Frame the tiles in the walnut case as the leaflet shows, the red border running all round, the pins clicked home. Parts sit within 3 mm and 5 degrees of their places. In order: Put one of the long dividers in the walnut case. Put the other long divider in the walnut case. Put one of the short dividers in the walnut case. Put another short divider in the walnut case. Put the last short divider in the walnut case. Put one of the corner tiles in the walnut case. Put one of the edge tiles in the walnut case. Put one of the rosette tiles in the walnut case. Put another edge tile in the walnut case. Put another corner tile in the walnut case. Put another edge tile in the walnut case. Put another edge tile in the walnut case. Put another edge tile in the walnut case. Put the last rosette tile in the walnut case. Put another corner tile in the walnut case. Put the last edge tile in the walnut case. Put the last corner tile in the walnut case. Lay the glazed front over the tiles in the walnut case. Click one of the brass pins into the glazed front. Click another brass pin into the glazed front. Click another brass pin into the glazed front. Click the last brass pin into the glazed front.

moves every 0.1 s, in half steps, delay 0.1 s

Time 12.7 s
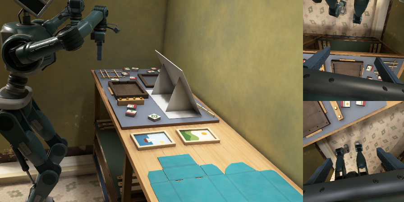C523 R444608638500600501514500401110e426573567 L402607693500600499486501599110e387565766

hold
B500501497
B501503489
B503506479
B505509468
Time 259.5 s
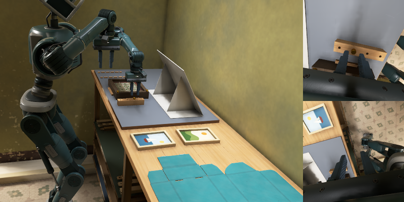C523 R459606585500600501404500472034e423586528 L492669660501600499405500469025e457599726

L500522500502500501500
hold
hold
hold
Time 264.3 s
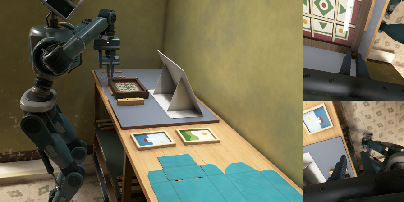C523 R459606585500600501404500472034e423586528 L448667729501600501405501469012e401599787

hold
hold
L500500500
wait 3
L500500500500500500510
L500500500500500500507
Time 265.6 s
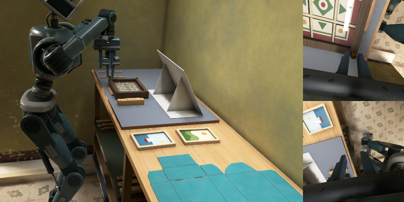C523 R459606585500600501404500472034e423586528 L448666729501600500405501469019e401599787

L500484500
L500496500
hold
hold
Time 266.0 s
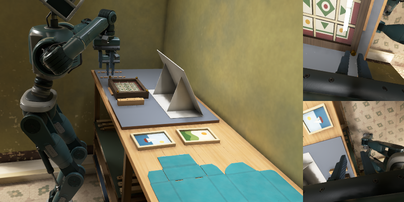C523 R459606585500600501404500472034e423586528 L448663729501600500405501469019e400598787

L500500500500500500480
hold
hold
hold
L500502500
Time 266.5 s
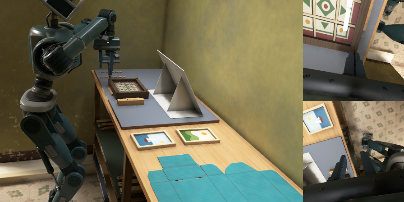C523 R459606585500600501404500472034e423586528 L448663729501600500405501469000e400598787

L500510500
L500516500
L502516501
L500520500
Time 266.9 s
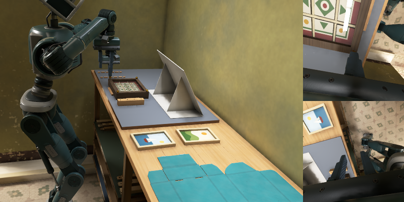C523 R459605584500600501404500472034e423586528 L448665729501600500405501469000e400599787

L500524500
L500526500
L500524500
L500522500
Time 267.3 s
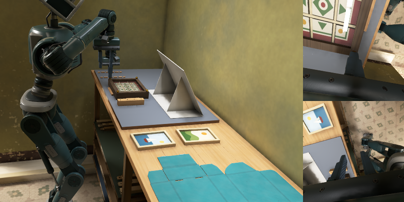C523 R459606584500600501404500472034e423586528 L448667729501600500405501469000e401600787

L500524500
L500518500
L500504500
L500496500
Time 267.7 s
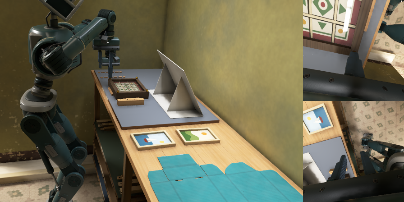C523 R459606584500600501404500472034e423586528 L448667729501600500405501469000e401600787

L501494498
hold
L500498500
hold
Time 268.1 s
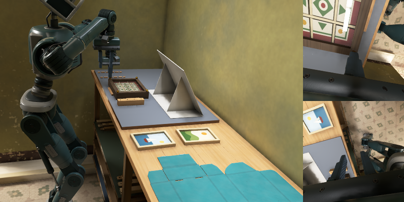C523 R459605585500600501404500472034e423586528 L448667729501600500405500469000e401600787

L502496501500500500540
L500484500500500500540
L500466500500500500540
L500440500500500500540
L500422500500500500540
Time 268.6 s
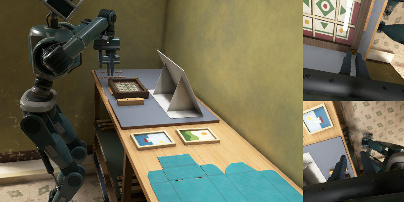C523 R459605585500600501404500472034e423586528 L448661729501600500405500469021e400598787

L498414499500500500540e494470498
L500424500499500502540
L500446500499502502537
L500470500
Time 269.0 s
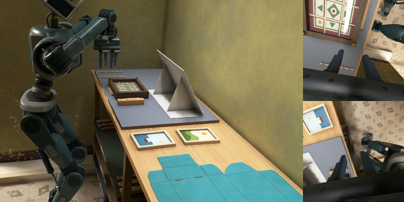C523 R459605585500600501404500472034e423586528 L448645729501600499405500469052e399593787

L500488500500500500500
hold
hold
hold
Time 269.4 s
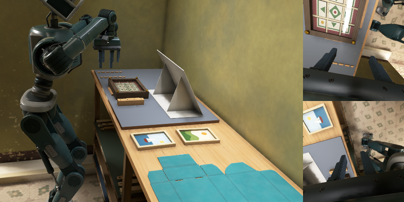C523 R459606585500600501404500472034e423586528 L448641729500600499405500470080e399592787

hold
L500502500
hold
hold
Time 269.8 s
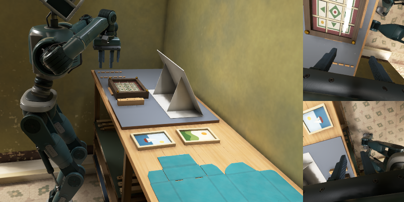C523 R459606585500600501404500472034e423586528 L448642729500600499405500470080e399592787

hold
hold
hold
hold
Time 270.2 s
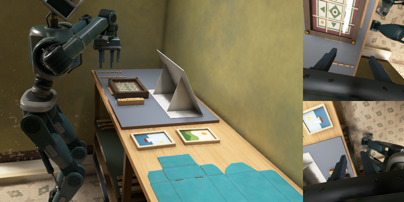C523 R459606585500600501404500472034e423586528 L448642729500600499405500470080e399592787

done
